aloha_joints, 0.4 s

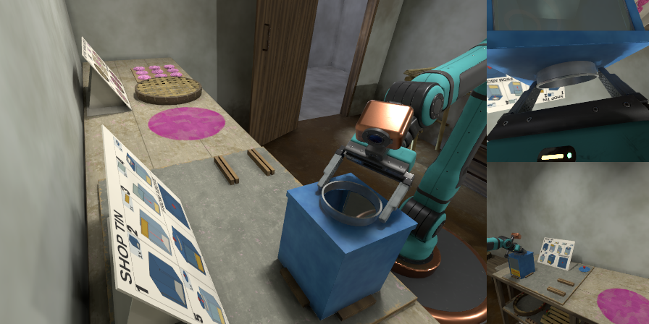R joints -39 -11 109 13 32 -17, 554 430 234, 53 58 -62, -74 67 0, 110. Camera 753 839 565, 1 -84 -55, -100 -4 5
[-0.676, -0.195, 1.898, 0.230, 0.553, -0.294, 1.00]

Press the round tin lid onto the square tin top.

[-0.666, -0.232, 1.889, 0.227, 0.603, -0.292, 1.00]
